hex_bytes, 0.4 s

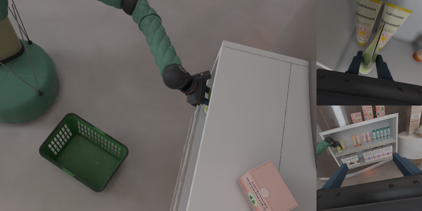R -606 1095 413, 93 11 -36, -36 -2 -93, 110. L 295 1253 594, 79 60 -13, -16 0 -99, 34. Camera 2193, 6 91 41, 100 -6 0

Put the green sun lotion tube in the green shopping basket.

8037FE7F98008008000005A07D64E0800800800F10
